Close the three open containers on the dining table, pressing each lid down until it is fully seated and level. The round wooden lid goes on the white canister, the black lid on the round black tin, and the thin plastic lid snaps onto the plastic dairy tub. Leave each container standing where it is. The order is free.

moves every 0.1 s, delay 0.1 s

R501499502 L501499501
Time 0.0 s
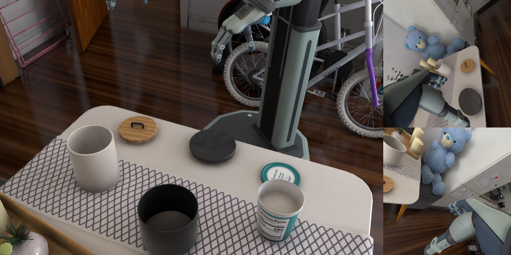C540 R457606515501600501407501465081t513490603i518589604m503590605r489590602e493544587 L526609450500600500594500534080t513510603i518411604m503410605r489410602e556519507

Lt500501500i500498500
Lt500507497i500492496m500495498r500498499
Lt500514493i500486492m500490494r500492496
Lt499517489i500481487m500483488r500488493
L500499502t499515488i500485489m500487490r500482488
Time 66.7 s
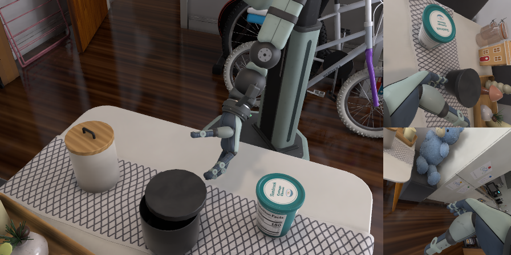C540 R454606552501600501407501465081t513490603i518589604m503590605r489590602e486537623 L507639393413511451463421548080t513511603i517414605m503410605r489410602e562554459

L503490503489510488500
L502490502489510488500
L502491501489510488500
L501492500489510489500
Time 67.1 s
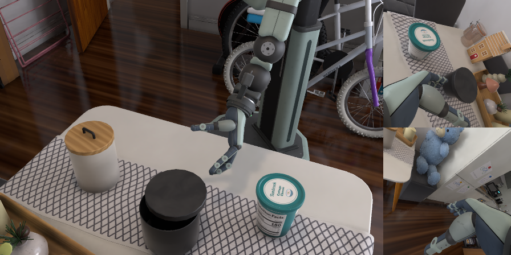C540 R454606552501600501407501465081t513490603i518589604m503590605r489590602e486537623 L508635394410519461459436565080t513511603i517414605m503410605r489410602e558551462

L501493499489510489500
L500494498490510488500
L500494497490510488500
L499495496489510488500
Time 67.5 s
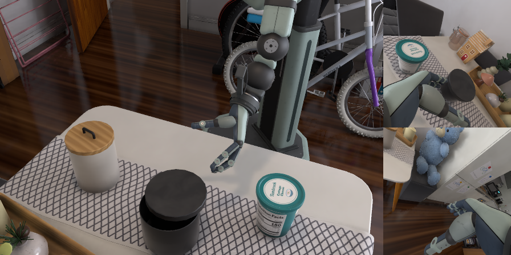C540 R454606552501600501407501465081t513490603i518589604m503590605r489590602e486537623 L507633393409530471460455580080t513511603i517414605m503410605r489410602e554550464

L498496495489510488500
L498496494489510489500
L498498494489510489500
L497498493489510488500
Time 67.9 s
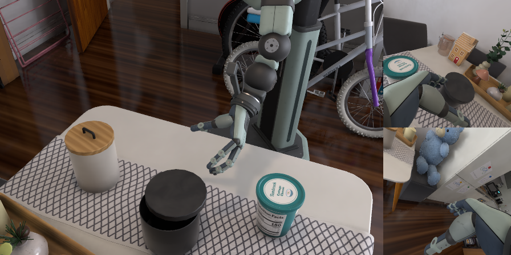C540 R454606552501600501407501465081t513490603i518589604m503590605r489590602e486537623 L507632390411541479468477592080t513511603i517414605m503410605r489410602e549553465

L496498492490509488500
L496499492490509488500
L496499492489510489500
L496500492489510489500e488515499
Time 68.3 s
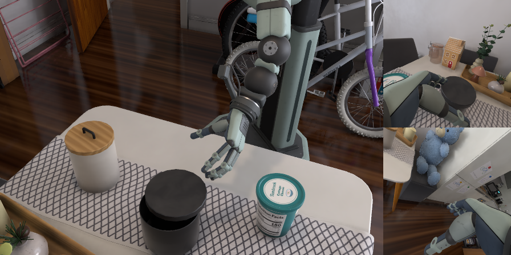C540 R454606552501600501407501464081t513490603i518589604m503590605r489590602e486537623 L504633386418555485482500598080t513511603i517414605m503410605r489410602e545557465

L496501492489510488500e487515500
L496502493489510488500
L496502493490510488500
L496503494490510488500
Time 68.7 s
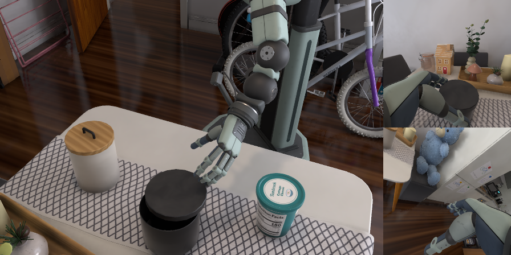C540 R454606552501600501407501464081t513490603i518589604m503590605r489590602e486537623 L503634383426566486497516599080t513511603i517414605m503410605r489410602e540563465

L496504494489510489500
L496505494489510489500
L497506495489510489500
L497506496490509489500
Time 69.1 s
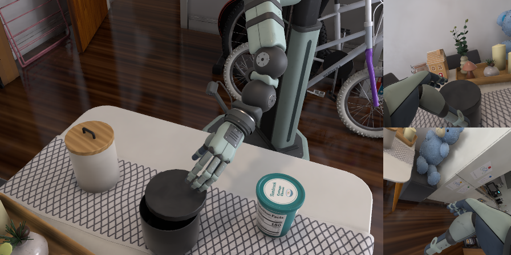C540 R454606552501600501407501464081t513490603i518589604m503590605r489590602e486537623 L501637380436576485516531594080t513511603i517414605m503410605r489410602e538570464

L497505497491507490500
L497504498493506493500
L498503499495505495500
hold
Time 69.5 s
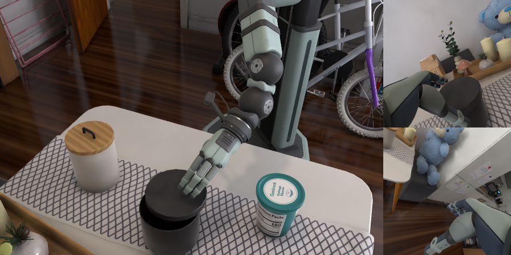C540 R454606552501600501407501465081t513490603i518589604m503590605r489590602e486537623 L499640378445582482531540586080t513511603i517414605m503410605r489410602e537574464

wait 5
L501498501
hold
hold
hold
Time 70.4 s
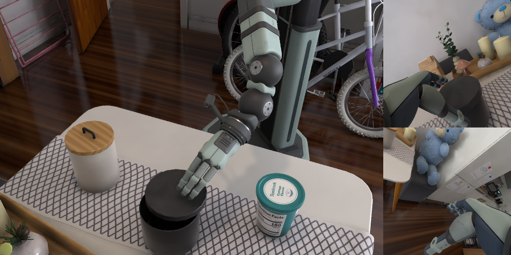C540 R454606552501600501407501465081t513490603i518589604m503590605r489590602e486537623 L500641378446582482532540586080t513511603i517414605m503410605r489410602e537574464

L500499500
L500499497
L500499496
L500499496
L499498496
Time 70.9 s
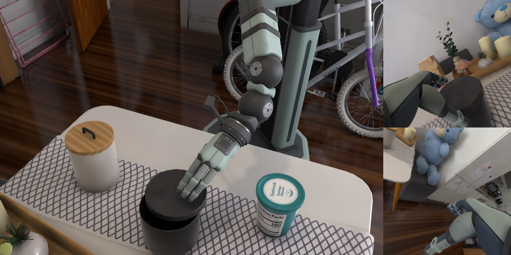C540 R454606552501600501407501465081t513490603i518589604m503590605r489590602e486537623 L499641376446582482532540586080t513511603i517414605m503410605r489410602e538576463

L499498497
L499499497
L499499498
L499498498
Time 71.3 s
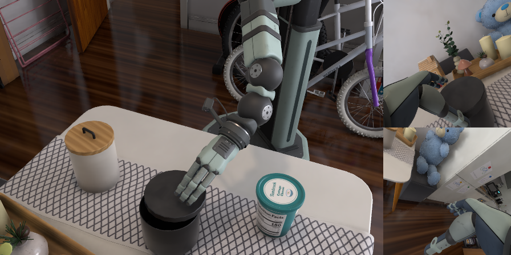C540 R454606552501600501407501464081t513490603i518589604m503590605r489590602e486537623 L498641374446582482532540586080t513511603i517414605m503410605r489410602e539577462

L498499498
L498499498
L498499499
L498498498
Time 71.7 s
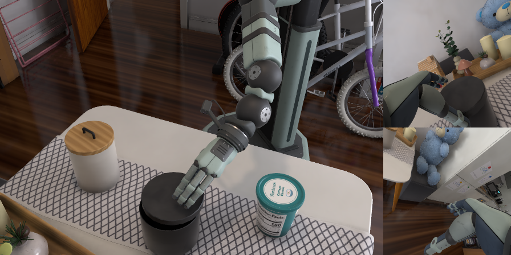C540 R454606552501600501407501465081t513490603i518589604m503590605r489590602e486537623 L497641372446582482532540586080t513511603i517414605m503410605r489410602e540579461

L499498498
L499499498
L499499498
L498498498
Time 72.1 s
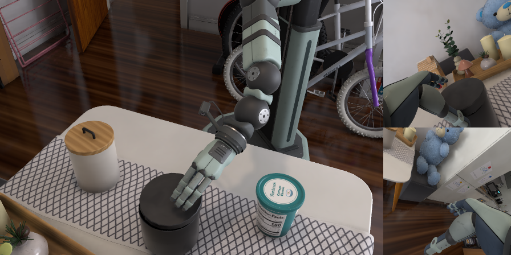C540 R454606552501600501407501465081t513490603i518589604m503590605r489590602e486537623 L496641371446582482532540586080t513511603i517414605m503410605r489410602e541581460

L498499499
L498499499
L499498498
hold
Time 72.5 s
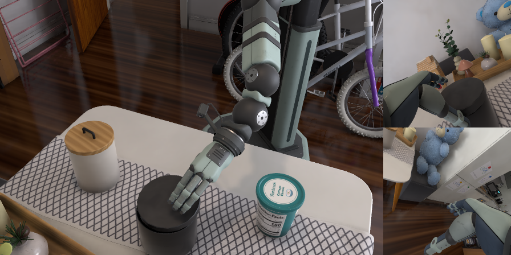C540 R454606552501600501407501465081t513490603i518589604m503590605r489590602e486537623 L495641370446582482532540586080t513511603i517414605m503410605r489410602e542582460

L500499501t500499500
L500499502
hold
hold
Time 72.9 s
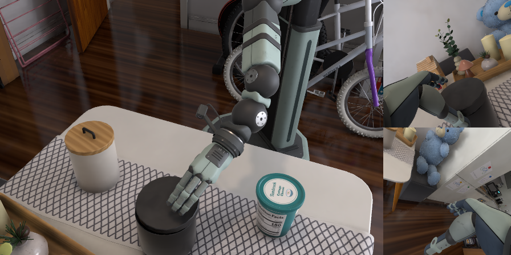C540 R454606552501600501407501464081t513490603i518589604m503590605r489590602e486537623 L495641369446582482532540586080t513511603i517414605m503410605r489410602e542582460

hold
hold
Lt501499501
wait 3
L502494503
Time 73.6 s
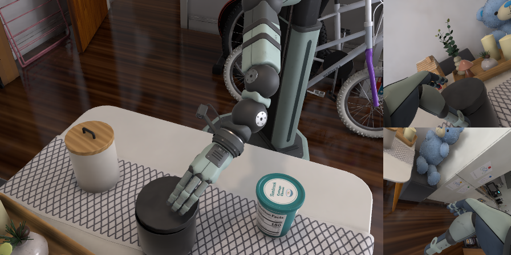C540 R454606552501600501407501465081t513490603i518589604m503590605r489590602e486537623 L495641369446582482532540586080t513511603i517414605m503410605r489410602e542582460

L503490504499500499500
L501486504498500497500t500499500
L498484502497501495500t499500500
L494485499496501493500
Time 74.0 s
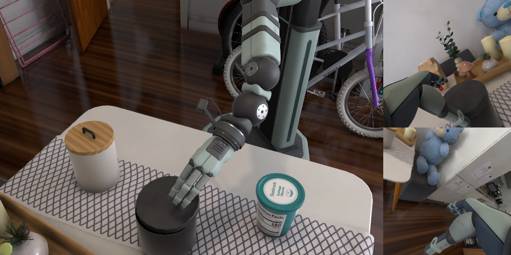C540 R454606552501600501407501465081t513490603i518589604m503590605r489590602e486537623 L495636370449584480535541584080t513510603i517414605m503410605r489410602e540578461

L492488494496501491500
L489494490496501491500
L490500489496500493500
L493502492497500495500
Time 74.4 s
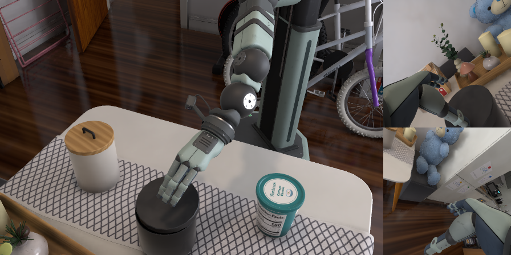C540 R454606552501600501407501465081t513490603i518589604m503590605r489590602e486537623 L491634365460588475541541581080t512510603i517414605m503410605r489410602e541582460

L497502497498500497500
L499501501
hold
hold
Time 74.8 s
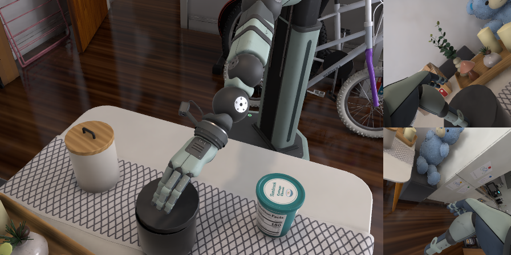C540 R454606552501600501407501465081t513490603i518589604m503590605r489590602e486537623 L490635364462589474542542581080t512510603i517414605m503410605r489410602e542585460

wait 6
L501499503
L501500503
L501500502
L501500502
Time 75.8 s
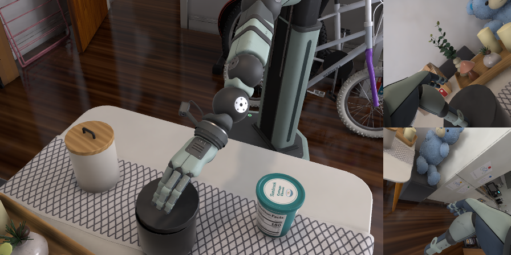C540 R454606552501600501407501465081t513490603i518589604m503590605r489590602e486537623 L490635364462589474542542581080t512510603i517414605m503410605r489410602e542585460

L502500502
L501501502
hold
L500500501
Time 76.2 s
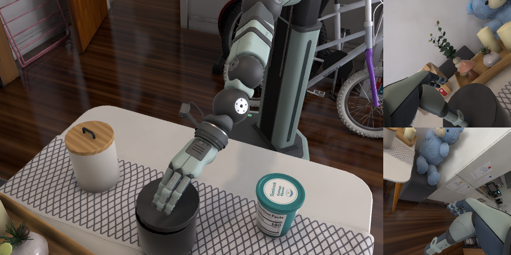C540 R454606552501600501407501465081t513490603i518589604m503590605r489590602e486537623 L490636364462589474542542581080t512510603i517414605m503410605r489410602e542586459

L500500501
L500500501
L500500500
L499500500
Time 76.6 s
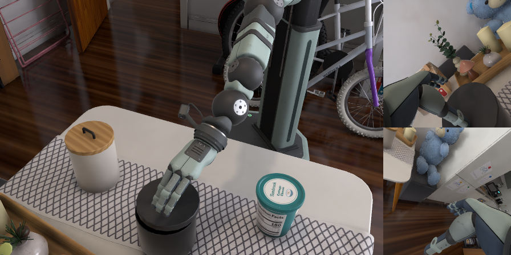C540 R454606552501600501407501464081t513490603i518589604m503590605r489590602e486537623 L489636363463589474542542581080t512511603i517414605m503410605r489410602e544588458

L499501500t501500500
L499501500
L500500500
hold
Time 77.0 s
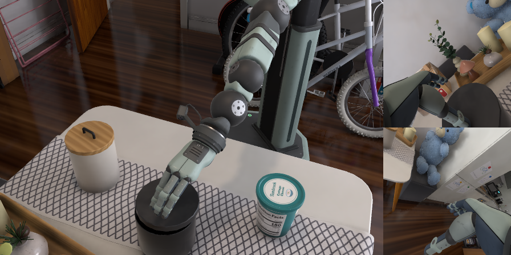C540 R454606552501600501407501464081t513490603i518589604m503590605r489590602e486537623 L489636363463589474542541581080t513512603i517414605m503410605r489410602e549593456

Lt500498501
hold
Lt499497501
Lt499497501
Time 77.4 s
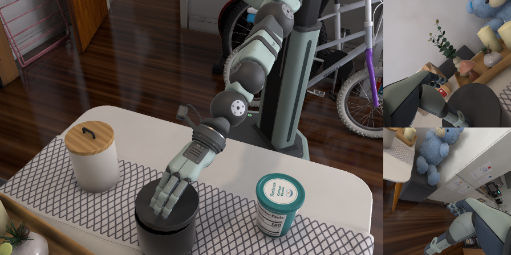C540 R454606552501600501407501465081t513490603i518589604m503590605r489590602e486537623 L489636362463589474542541581080t513512603i517414605m503410605r489410602e549593456

hold
Lt499497501
hold
L500500502
L500497502t500497501
L500498504500501500500
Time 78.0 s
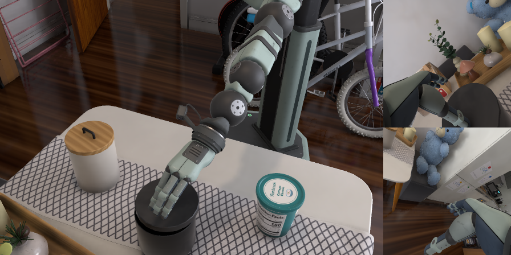C540 R454606552501600501407501465081t513490603i518589604m503590605r489590602e486537623 L489636362463589474542541581080t512510603i517414605m503410605r489410602e549593456

L502497509
L506493513499500500500t501500500
L508492515t500501500
L509497514t500502499
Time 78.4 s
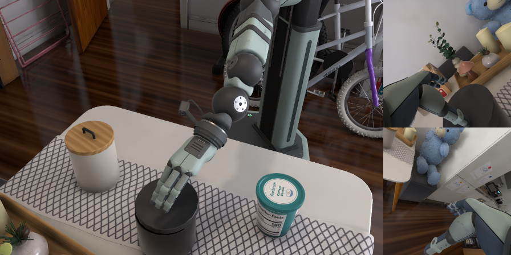C540 R454606552501600501407501465081t513490603i518589604m503590605r489590602e486537623 L490635366463589474543542580080t513509604i517414605m503410605r489410602e539581462

L508501511
L505502508
L503501505
L501500504
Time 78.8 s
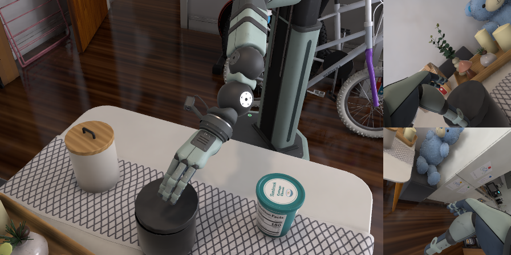C540 R454606552501600501407501464081t513490603i518589604m503590605r489590602e486537623 L493635369463589474542542580080t513511603i517414605m503410605r489410602e536578464

L501499503
hold
hold
hold
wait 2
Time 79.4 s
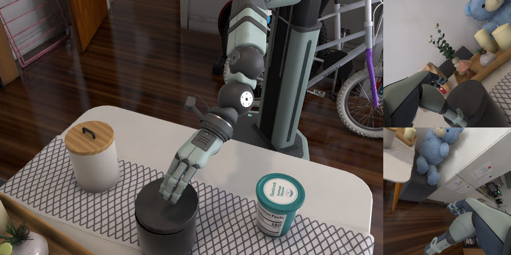C540 R454606552501600501407501465081t513490603i518589604m503590605r489590602e486537623 L493636369463589474543541580080t513511603i517413605m503410605r489410602e536578464

L500500500
L499500499
L499501500
L500501501
L500501500
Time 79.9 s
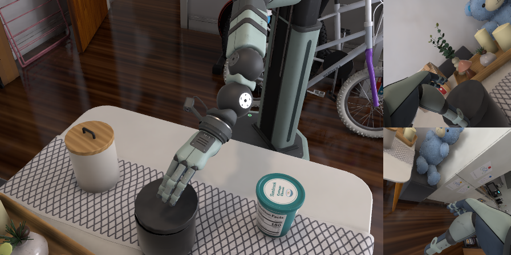C540 R454606552501600501407501465081t513490603i518589604m503590605r489590602e486537623 L492636369463589474543541580080t513511603i517413605m503410605r489410602e536579464

hold
L501500501
L500500501
L500501501
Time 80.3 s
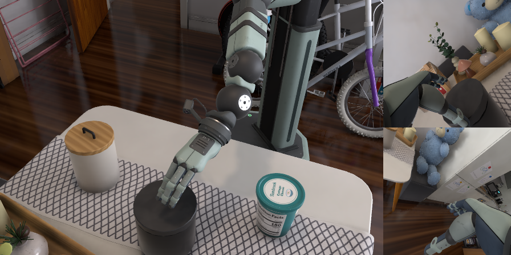C540 R454606552501600501407501464081t513490603i518589604m503590605r489590602e486537623 L492637368463589474543541580080t513511603i517413605m503410605r489410602e537580463

L500501500
L500501500
L500501500
L500501501
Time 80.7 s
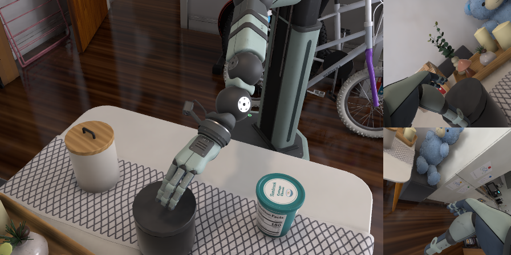C540 R454606552501600501407501465081t513490603i518589604m503590605r489590602e486537623 L491638368463589474543541580080t513511603i517413605m503410605r489410602e537582462

L500500501t500499500
L500500501
L500500500t500498500
hold
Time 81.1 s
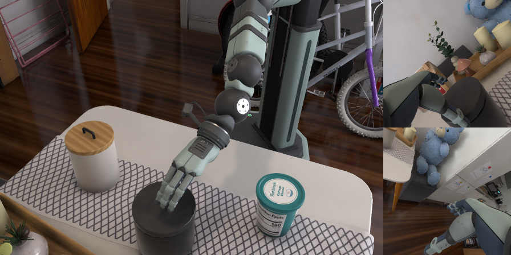C540 R454606552501600501407501464081t513490603i518589604m503590605r489590602e486537623 L491639367463589474543541581080t513512602i517412605m503410605r489410602e538583462

Lt500499499
L501499502t500501500
Lt500501500
Lt500500501
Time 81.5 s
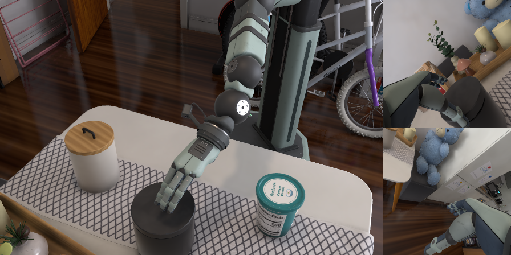C540 R454606552501600501407501465081t513490603i518589604m503590605r489590602e486537623 L491639367463589474543541580080t513512602i517412605m503410605r489410602e538583462

L502498504501500499500t500499501
L503497506502500497500
L504497508504500494500
L503497510506500492500
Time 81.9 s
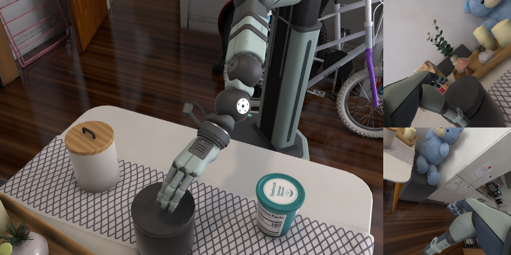C540 R454606552501600501407501465081t513490603i518589604m503590605r489590602e486537623 L492639368466591476544538581080t513511603i517412605m503410605r489410602e537581463

L502499511507500491500
L501500510508500490500
L500501509507500491500
L501502507506500493500
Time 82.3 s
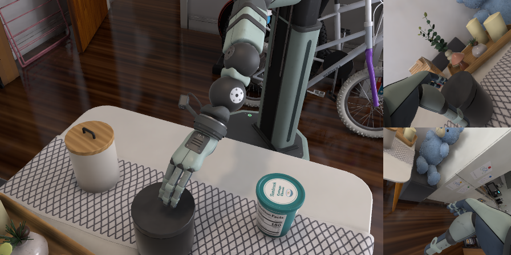C540 R454606552501600501407501465081t513490603i518589604m503590605r489590602e486537623 L493639372479597486548522585080t513511603i517412605m503410605r489410602e538580462

L501500505504500495500
L501499504502500497500
hold
hold
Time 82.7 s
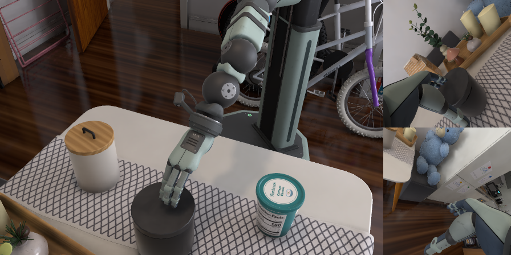C540 R454606552501600501407501464081t513490603i518589604m503590605r489590602e486537623 L493640374486599491549515586080t513511603i517412605m503410605r489410602e539581461

hold
Lt500495502i500504501m500503500r500505501
L501501502500501500500t500493502i500505501m500507500r500506501
L501502502m500510500r500506500
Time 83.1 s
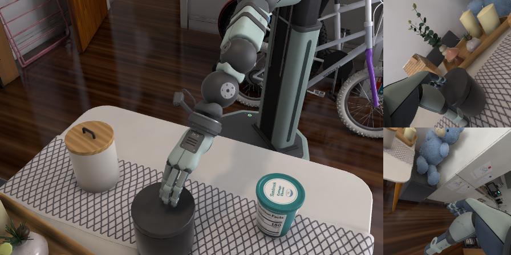C540 R454606552501600501407501465081t513490603i518589604m503590605r489590602e486537623 L493641374486599492550514585075t513505605i517419607m503415605r489415602e540581461

L501502502501500500500t500496500i501500499m500505500r500505500
L501501503t500497499i501497498m500505500r500504500
L502501503t500497499i501497498r500504500
L501500503t500496501i500496499
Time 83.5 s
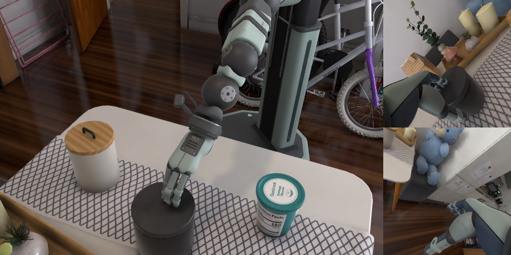C540 R454606552501600501407501464081t513490603i518589604m503590605r489590602e486537623 L493642374486599493550513586068t513501604i518421607m503420605r489420602e541582460

L501501502t500482501i500505500m500506500
L501501502t499500500i500495498m500500501
L501501503i500496498m500499500
L501501503i500493498
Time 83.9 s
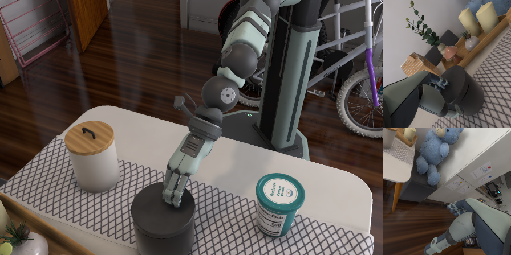C540 R454606552501600501407501465081t513490603i518589604m503590605r489590602e486537623 L493643374486599492550514585063t512498605i517422607m503422605r489421602e541583460

L501502503i500495498
L502502503i500496498
L501502503i500496498
L501503503t501491500m500503500
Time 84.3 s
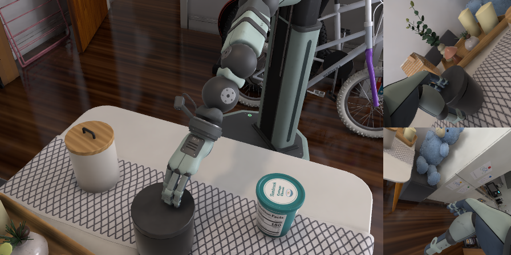C540 R454606552501600501407501465081t513490603i518589604m503590605r489590602e486537623 L493643374486599492550514585067t512500604i517421607m503421605r489421602e540583461

L502504503t501480500i500503501m500507501
L502505503t502472498i500509501m500509500
Lt500508500i500498498m500500501
L502507503i501495497
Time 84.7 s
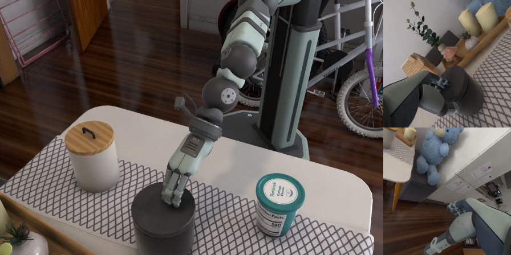C540 R454606552501600501407501465081t513490603i518589604m503590605r489590602e486537623 L493643374485598491550515585044t513481605i517424607m503423604r489421602e540583461

Lt499521500i501496496m500497501
L502508503t500509499i500499498
L502509503t500503499i500501500m500498502
L502509503
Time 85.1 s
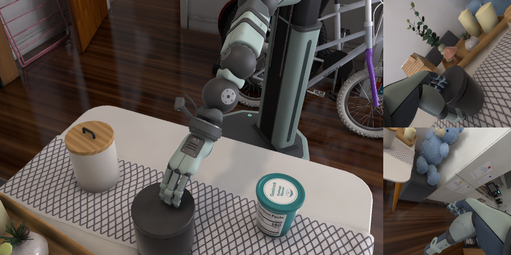C540 R454606553501600501407501465081t513490603i518589604m503590605r489590602e486537623 L493643374485598490550516585067t513500604i518421604m503421604r489421602e539583461

hold
L502510503
L502511502m500500502
L503512503m500500503
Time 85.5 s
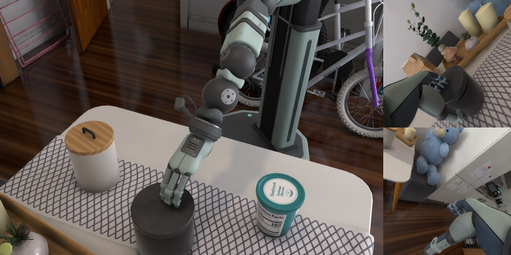C540 R454606553501600500407501464081t513490603i518589604m503590605r489590602e486537623 L493644375485598490550516585068t512501604i518421605m503419605r489421602e539584461

L503511502
L503511503
L503512503m500502502
L503513503m500503502
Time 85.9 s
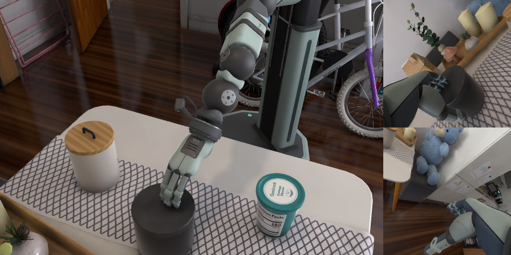C540 R454606553501600500407501464081t513490603i518589604m503590605r489590602e486537623 L493644375485598489550517585068t512501604i518421605m504419605r489421602e539584461

L503514503
L503514503m500504502
L503515503
Lm499505502
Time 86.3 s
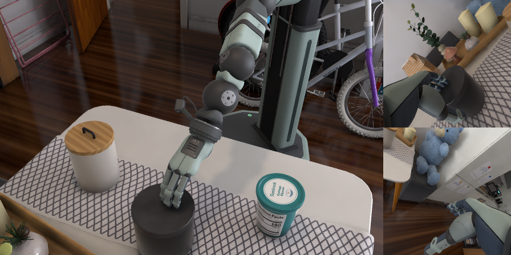C540 R454606553501600500407501464081t513490603i518589604m503590605r489590602e486537623 L493645375484598488550518585068t512501604i518421605m504419605r489421602e539584462

L504516503m499506502
L504517503
L504518504m499506502
L504519504m499507503
